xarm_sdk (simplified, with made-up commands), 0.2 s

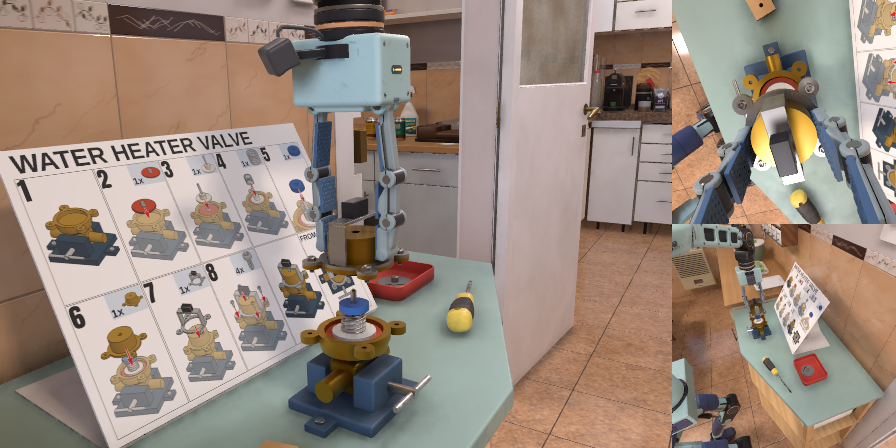R 471 218 1017, -1 -1 -100, 99 -13 -1, 55. Base. Camera 240 718 1157, 44 -87 -23, -90 -44 -3
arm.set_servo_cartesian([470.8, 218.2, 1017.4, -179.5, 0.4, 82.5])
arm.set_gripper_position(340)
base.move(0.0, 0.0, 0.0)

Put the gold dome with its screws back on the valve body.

arm.set_servo_cartesian([471.5, 226.8, 1009.4, -179.7, 0.0, 82.5])
arm.set_gripper_position(281)
base.move(-0.1, 0.0, 0.0)
